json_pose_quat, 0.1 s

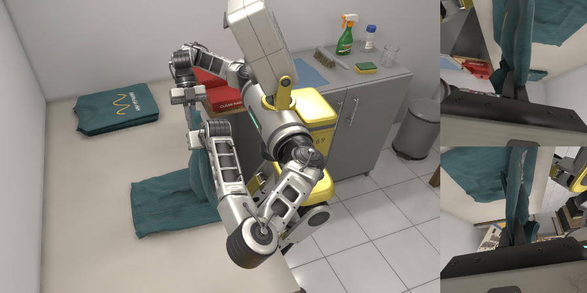R 289 -89 1037, 2 64 -77, -100 -4 -6, 5. L 280 3 1037, 8 -67 -74, 100 4 7, 3. Base. Camera 420 778 1748, -18 -71 -68, -97 25 -1
{"right": {"position": [0.289, -0.089, 1.037], "rotation": [0.258, -0.685, 0.644, 0.224], "gripper": 0.005}, "left": {"position": [0.280, 0.003, 1.037], "rotation": [0.281, 0.654, 0.665, -0.225], "gripper": 0.003}, "base": [0.000, 0.000, 0.000]}

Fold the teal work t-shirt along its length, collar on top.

{"right": {"position": [0.285, -0.090, 1.043], "rotation": [0.258, -0.684, 0.644, 0.224], "gripper": 0.006}, "left": {"position": [0.276, 0.004, 1.045], "rotation": [0.281, 0.654, 0.665, -0.226], "gripper": 0.000}}
